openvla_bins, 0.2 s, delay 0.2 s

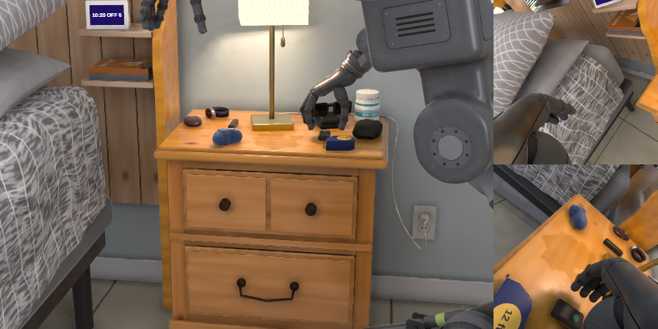R 188 -95 1948, 0 95 31, -99 -4 13, 56, tips 15 11 124, 21 82 126, 4 82 125, -12 82 121, -28 85 110. L -137 -277 1637, 1 95 31, 85 16 -51, 96, tips 15 12 123, 21 -106 124, 4 -106 125, -13 -107 122, -28 -104 102. Camera 549, 0 -95 -31

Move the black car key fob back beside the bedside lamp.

128 134 130 128 128 128 98 128 125 128 128 130 128 128 129 128 128 129 128 128 130 128 128 128 128 128 128 128 255 128 128 128 128 128 128 128 128 128 128 128 128 128 128 128
